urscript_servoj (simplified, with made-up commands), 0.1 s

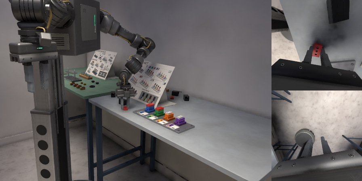R joints 40 120 -53 127 -70 13 -47, 202 -595 342, 0 1 -100, -44 -90 0, 28. L joints 63 26 -119 119 -64 -41 119, 280 194 20, 0 0 -100, 88 48 0, 25. Torso joints 914. Base. Camera 570 -1163 503, -16 95 -26, 99 17 2
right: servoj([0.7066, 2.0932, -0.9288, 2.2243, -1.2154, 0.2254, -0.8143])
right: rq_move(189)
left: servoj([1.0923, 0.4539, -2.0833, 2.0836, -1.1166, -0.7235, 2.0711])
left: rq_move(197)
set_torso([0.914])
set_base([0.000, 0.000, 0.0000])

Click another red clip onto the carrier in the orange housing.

right: servoj([0.7056, 2.0915, -0.9289, 2.2216, -1.2156, 0.2252, -0.8158])
left: servoj([1.1853, 0.4257, -2.0535, 2.1202, -1.1842, -0.6308, 2.0404])
left: rq_move(255)
set_base([0.000, 0.000, -0.0005])
